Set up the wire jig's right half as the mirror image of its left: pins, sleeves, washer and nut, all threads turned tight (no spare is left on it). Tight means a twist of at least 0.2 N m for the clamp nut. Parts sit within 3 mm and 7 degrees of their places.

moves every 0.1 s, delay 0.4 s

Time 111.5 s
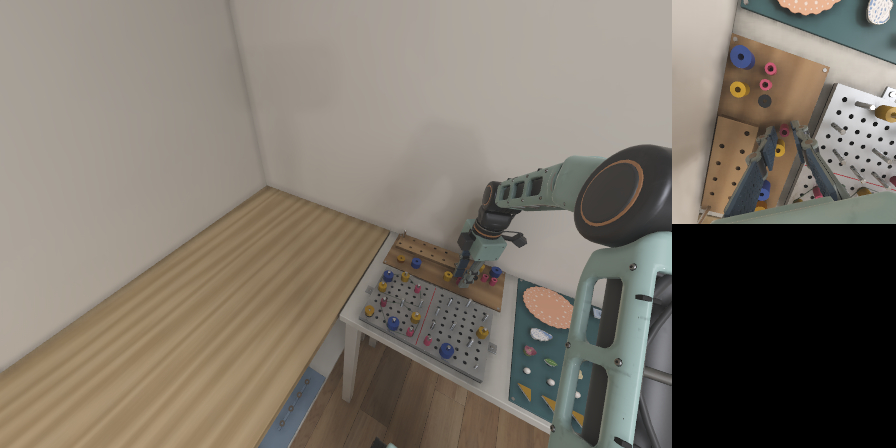C541 R590654363500600500504500400027e570536293

hold
hold
hold
hold
hold
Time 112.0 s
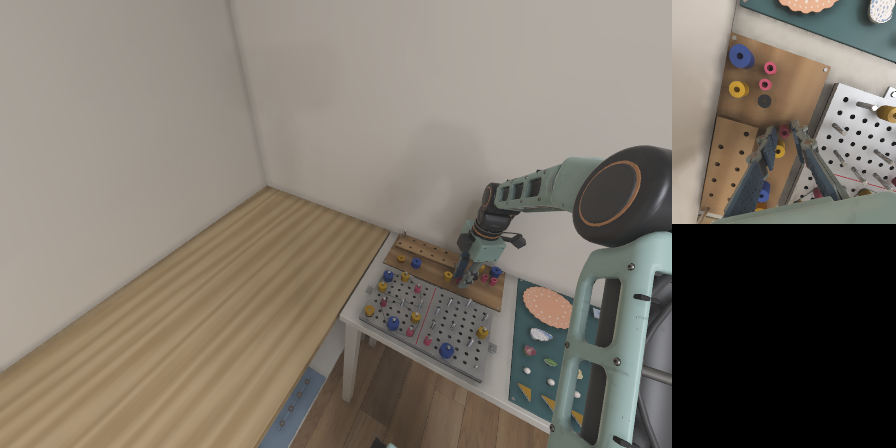C541 R590655363500600500504500400017e570536293

hold
R500500500500500500504
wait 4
R500489499500498500500
R500478497500495500500
R498473489500489500500
R495478479500485500500
R494482473500483500500
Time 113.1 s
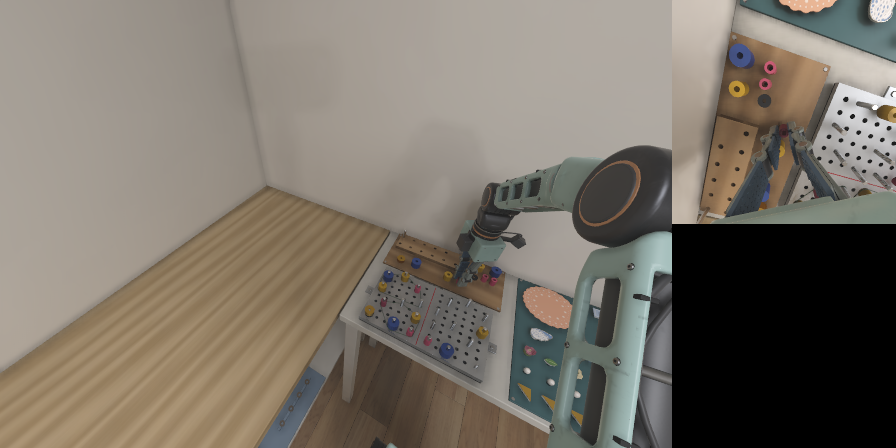C541 R590653363500600500505500400015e570535292

R493486470499482500500
R493490469499482500500
R492492469499482501500
R492494469499482501500
R492495469500483500500
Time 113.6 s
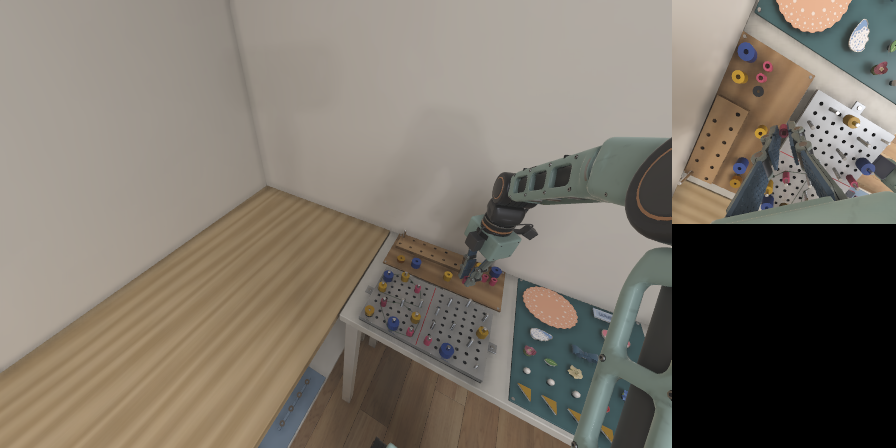C541 R587642352501600501532500405015e568523281

R492497468500483500500
R492498467499482500500
R493500468499482500500
R493501468499483500500
R493503472499485500500
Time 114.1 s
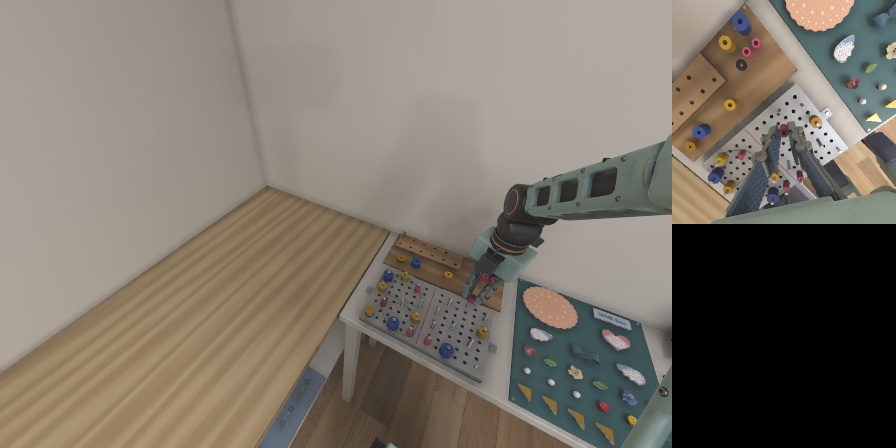C541 R583639334500600501562501421015e566514267

R494506476499487500500
R496507484500490500500
R498507491500493500500
R499506496
R500505499500499501500
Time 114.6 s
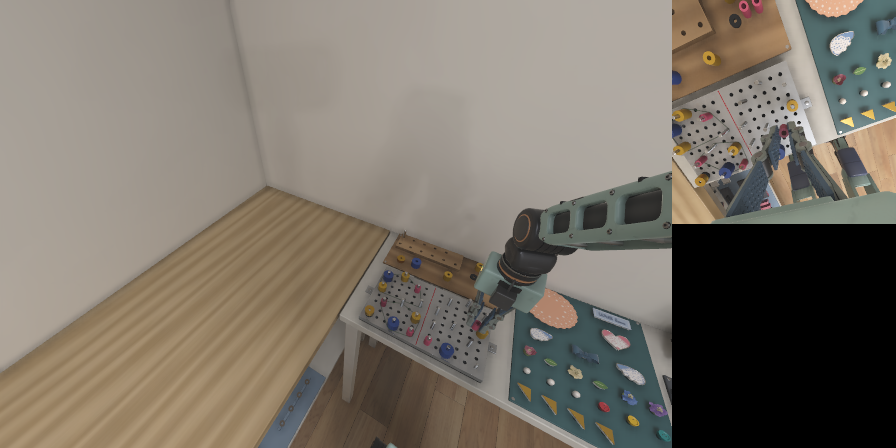C541 R579640318500600500583500444015e563509257

R500503500500499500500
hold
R500500500500500500500
R500500500
hold
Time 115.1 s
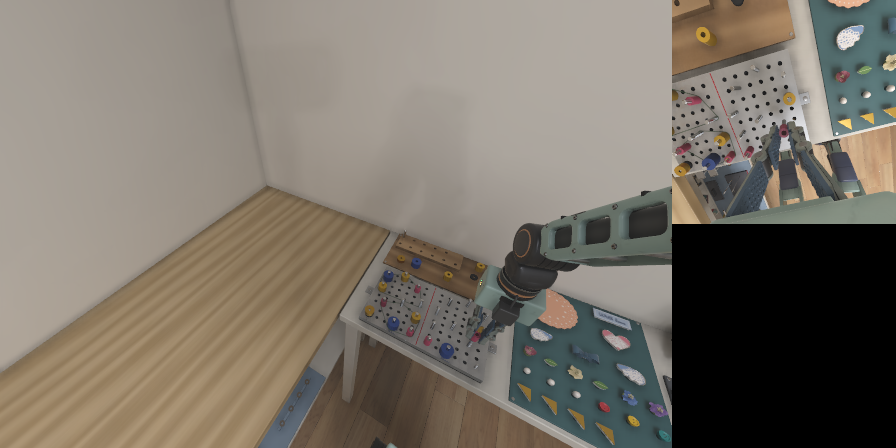C541 R578643316500600500586500450015e563510257

hold
hold
R500501500
R500502500
R500504500
R500506500
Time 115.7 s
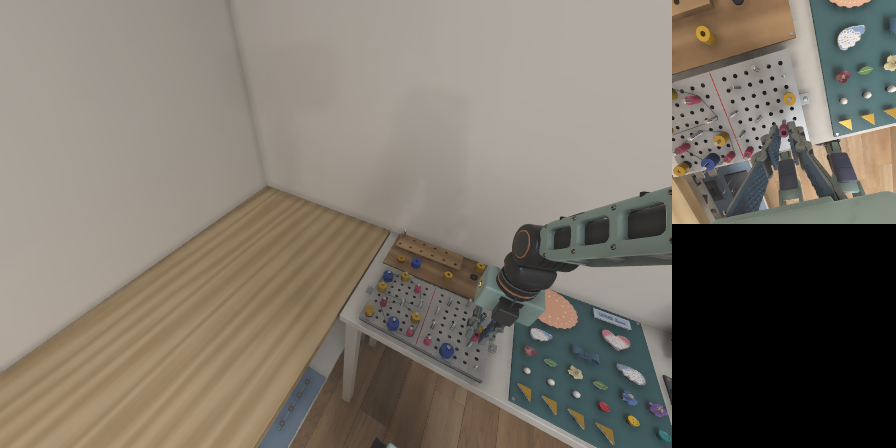C541 R578643316500600500586500450015e563510257

R500506500
R500506500
R500506500
R500506500
R500505500
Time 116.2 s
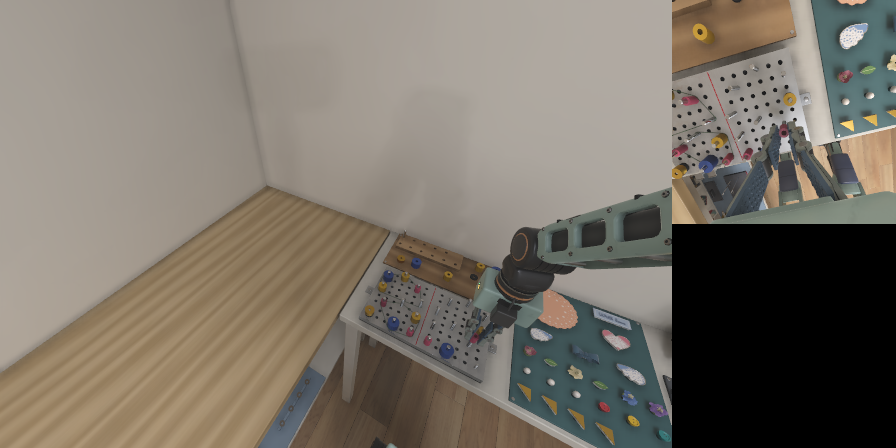C541 R578646316500600500586500450015e564510259

R500505500
R500506500
R500506500
R500505500
R499505500
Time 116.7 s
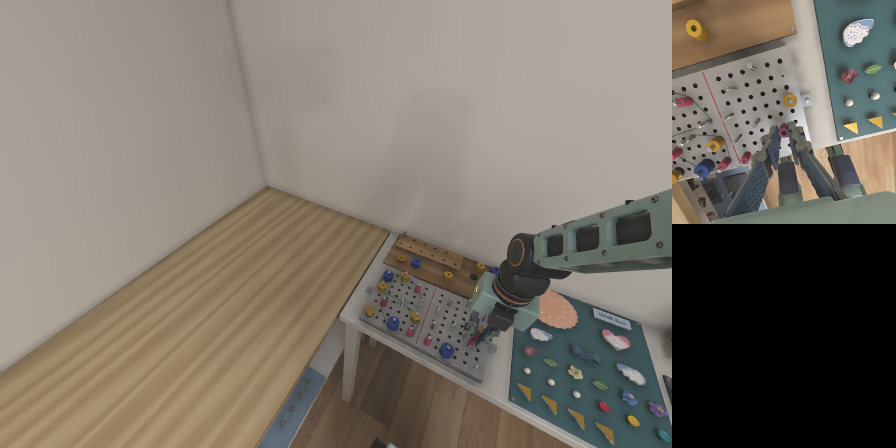C541 R579649316500600500586500450015e566511261

R500506500
R500506500
R500504499
hold
hold
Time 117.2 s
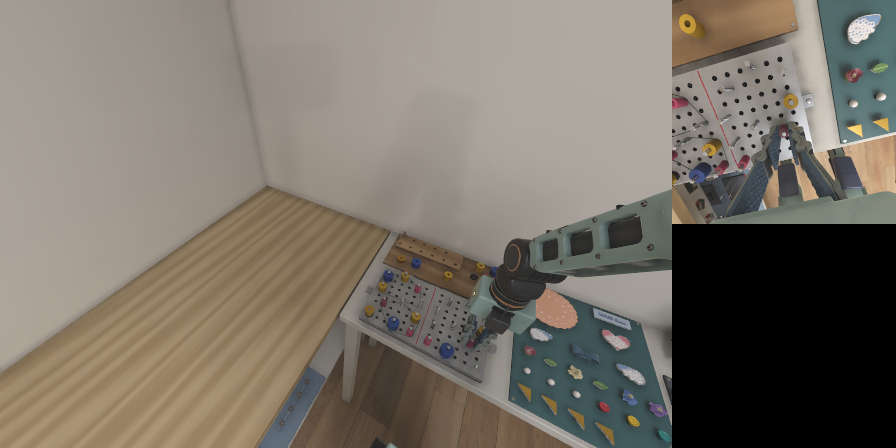C541 R578652316500600500586500450015e567513263

hold
R500501500500500500512
hold
hold
hold
hold
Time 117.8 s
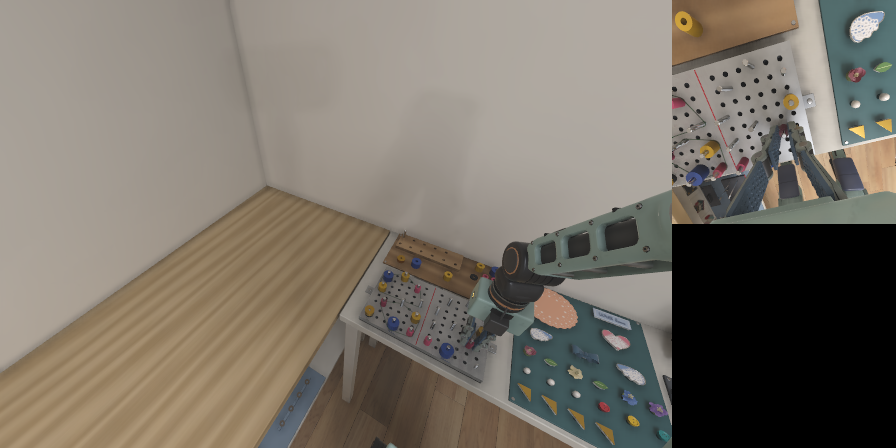C541 R578653316500600500586500450018e567513264

hold
R501486501
R501473504500500500507
R501468516
R502472531e502502502
R503482543
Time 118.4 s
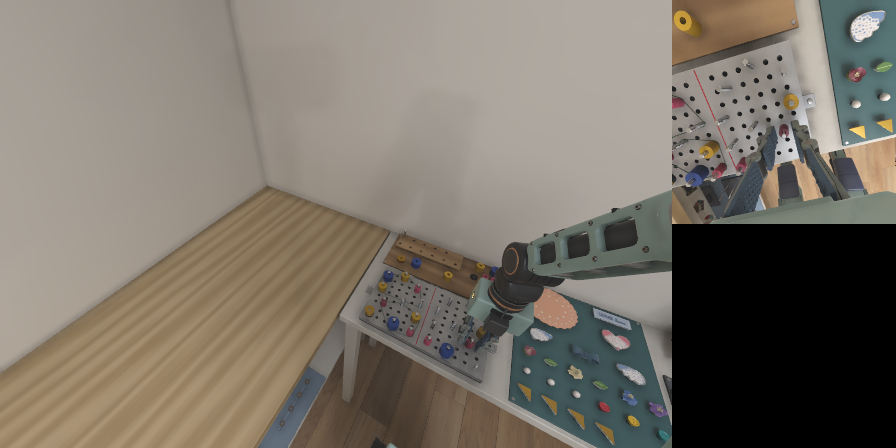C541 R578651316500600500586500450027e566512262

R504492549
R504501550
R504505550
R504509551
R504513549
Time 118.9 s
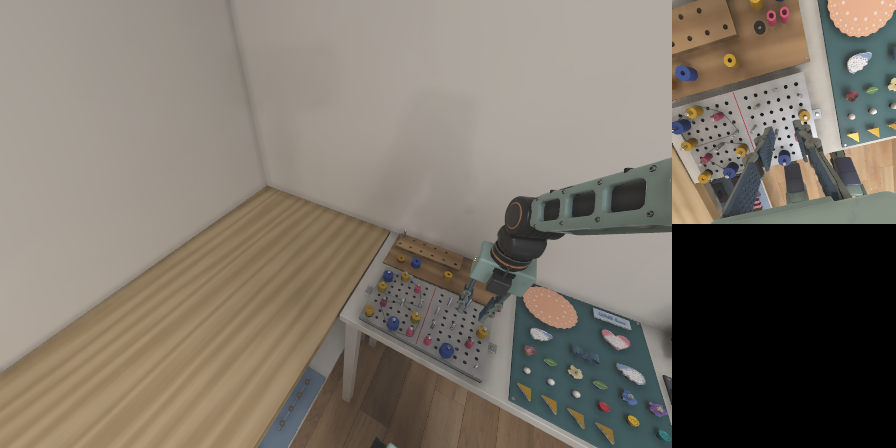C541 R580638336500600500586500450034e567514266

R503515542
R503516534
R502515524
R501513515
R500508507
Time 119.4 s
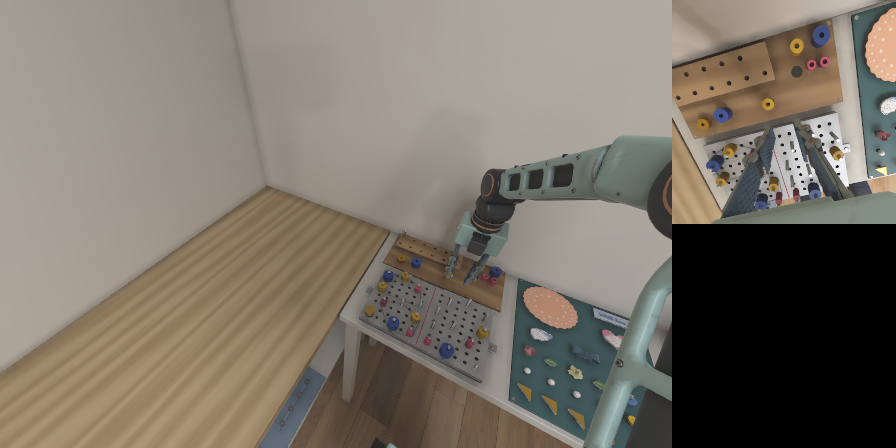C541 R582644360500600499586500450034e572529285

R501506502
R501503500
R500502500500500500500
R500500500
hold
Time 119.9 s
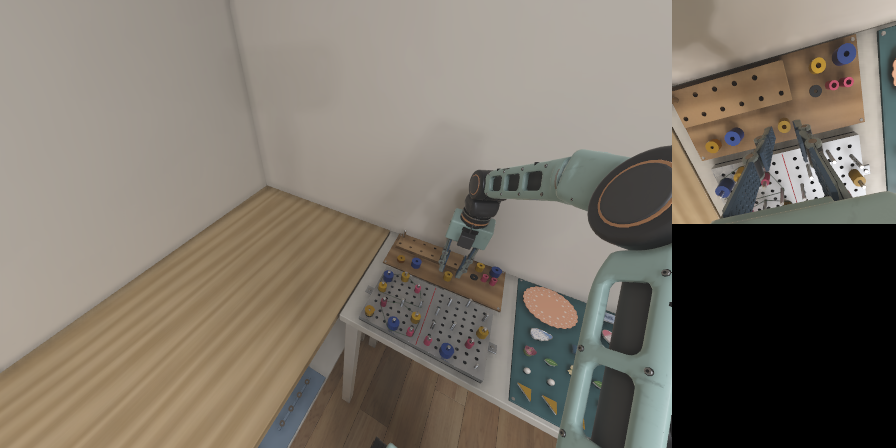C541 R583649367500600500586500450034e573536292

hold
R500507500
R500513500
R500513500
R500507500
R500503500
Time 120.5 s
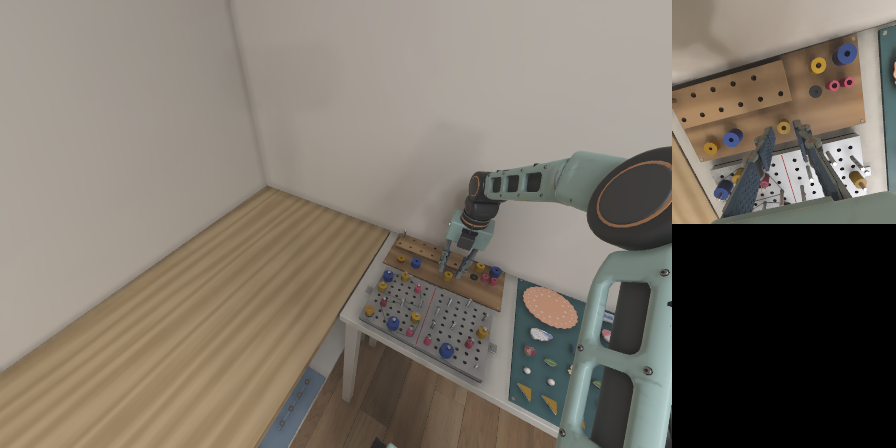C541 R583651367500600500586500450034e573536292

hold
hold
R500500500500500500482
hold
hold
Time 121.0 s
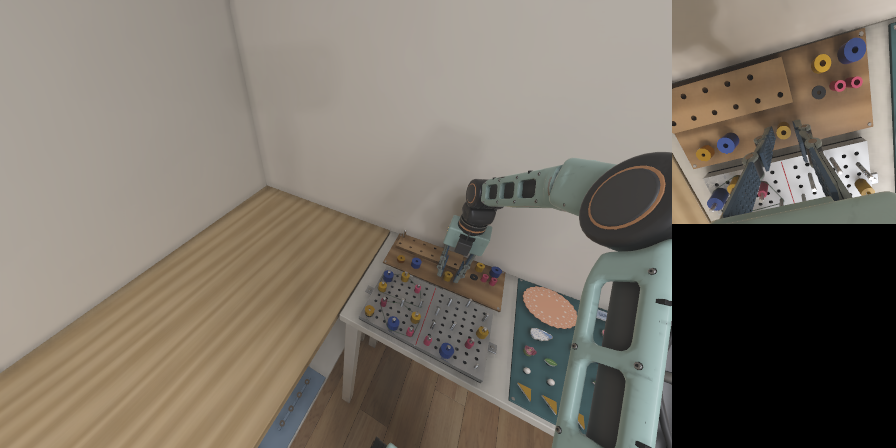C541 R583655367500600500586500450034e574538294

hold
hold
hold
hold
hold
R498487497
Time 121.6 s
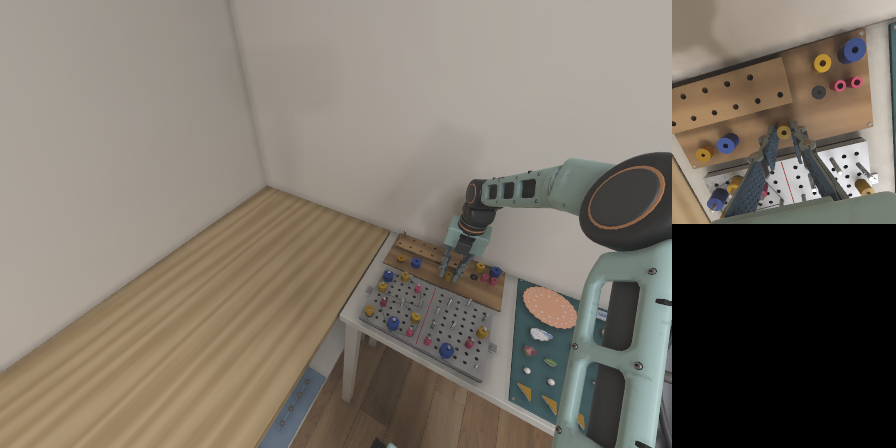C541 R583655367500600500586500450022e574538294

R495476492
R488473478
R480477465
R475482458
R474486456
R474490455
R475493455
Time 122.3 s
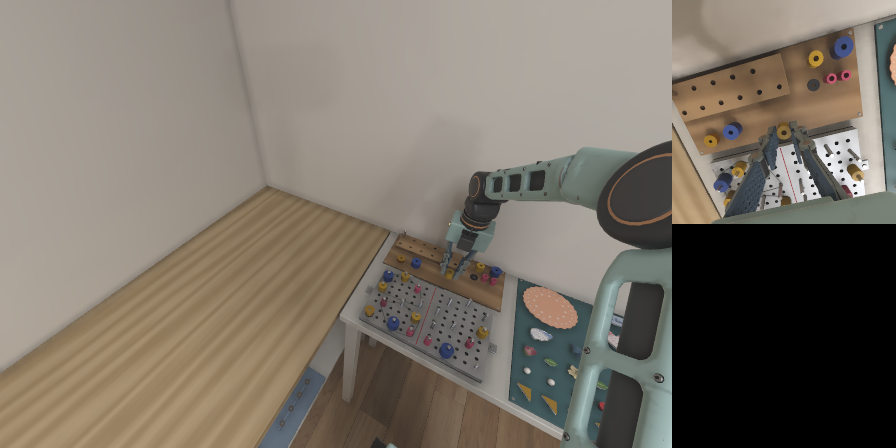C541 R578645358500600501586500450022e570527284

R477497459e488483472
R481500467e491488479
R486505476
R491507485
R495507493
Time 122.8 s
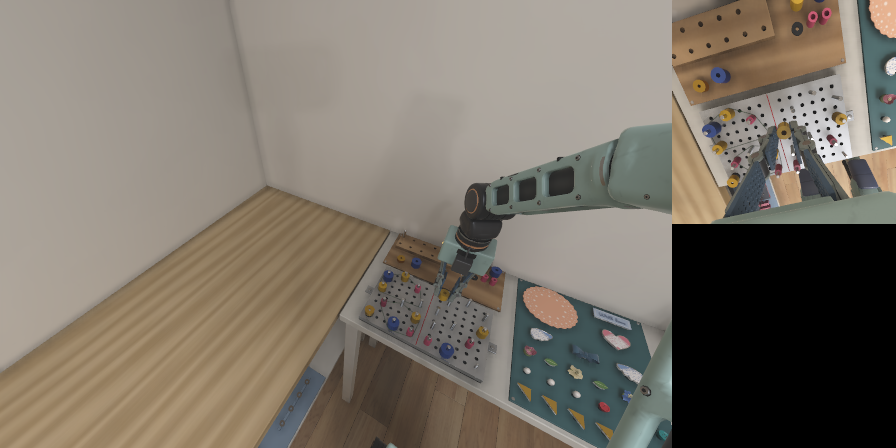C541 R564639335501600501586500450022e561513267

R498506498
R500504500
R501502500
hold
R500500500
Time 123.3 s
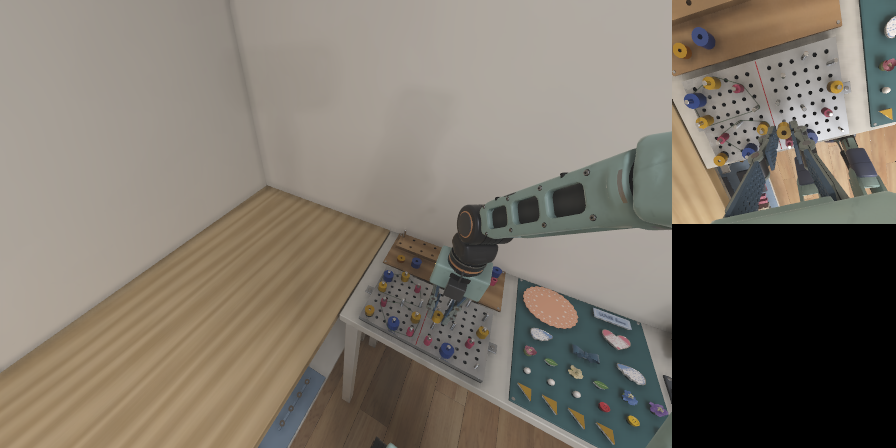C541 R560642327500600500586500450022e559511264

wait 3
R500501500
R500502500
R500504500
R500505500
R500506500
